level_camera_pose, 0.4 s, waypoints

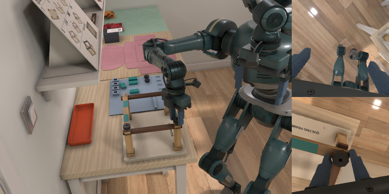R 61 679 873, 0 100 0, 58 0 -81, 35. L 266 442 667, 0 100 0, -65 0 76, 110. Base. Camera 840, -4 55 84, 100 8 0
R515670468500600500558500419035 L567611417500600500435500576110 B500500500

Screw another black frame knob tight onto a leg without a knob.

R515670468500600500597500475035
